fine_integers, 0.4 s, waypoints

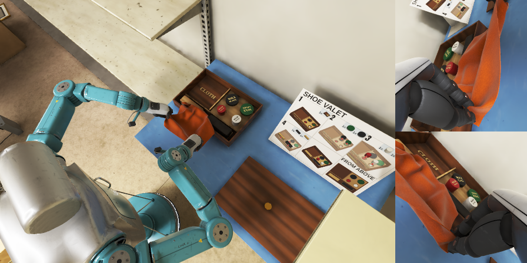R 534 -100 132, 10 1 -99, 99 8 10, 0, tips 14 39 126, 21 49 125, 4 50 125. L 563 117 130, 16 7 -98, -70 71 -7, 0, tips 14 -36 126, 21 -51 126, 4 -50 127. Base. Camera 379 -382 987, 23 35 -91, 67 -74 -11
53425,-9977,13207,20818,22535,1125,0,1377,3941,12566,2068,4938,12519,421,4982,12486,56289,11675,12971,-11314,27378,-9,0,1368,-3600,12561,2094,-5067,12574,426,-5035,12699,0,0,0

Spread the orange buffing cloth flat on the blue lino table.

46390,-9929,5976,20670,22364,1355,0,1663,5729,11876,1972,3920,12095,489,4547,12246,49321,11717,5859,-11434,27667,-610,0,1614,-5514,11938,1974,-3861,12081,488,-4238,12281,-15,10,-2
